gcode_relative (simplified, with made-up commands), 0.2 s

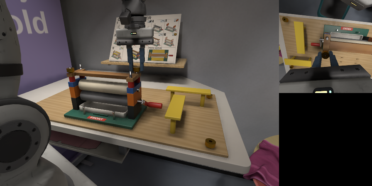R 448 54 186, 1 -1 -100, -49 87 -1, 25. Camera 41 -282 299, 73 58 -36, 62 -79 -2

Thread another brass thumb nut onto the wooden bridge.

G91 G1 X0.0 Y0.0 Z0.0 A0.3 B-0.1 C-25.3 S13.9
